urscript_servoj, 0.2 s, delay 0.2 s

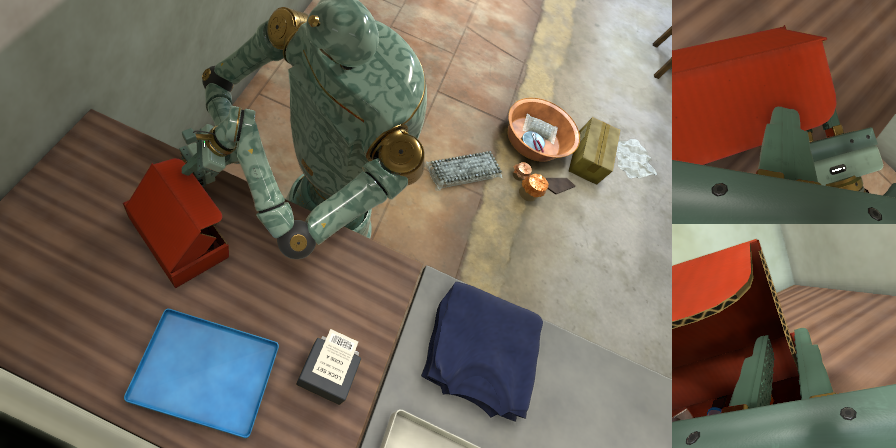R joints 42 30 -67 120 -16 -93 107, 547 -112 127, 100 -4 -5, -5 -100 -4, 20. L joints 76 5 -60 112 86 -131 101, 498 -58 205, 54 -27 -79, -45 -89 0, 0. Torso joints 261. Base. Camera 746 609 1226, -41 -30 -86, -80 58 18
servoj([0.7279, 0.5216, -1.1775, 2.0939, -0.2878, -1.6158, 1.8751]) # right
rq_move(209) # right
servoj([1.3268, 0.0952, -1.0487, 1.9541, 1.4992, -2.2870, 1.7700]) # left
rq_move(255) # left
set_torso([0.261])
set_base([0.000, 0.000, 0.0000])

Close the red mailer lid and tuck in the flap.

servoj([0.6437, 0.6029, -1.2007, 2.2710, -0.3058, -1.6979, 1.8825]) # right
rq_move(210) # right
servoj([1.3250, 0.0946, -1.0489, 1.9522, 1.4952, -2.2847, 1.7665]) # left
rq_move(246) # left
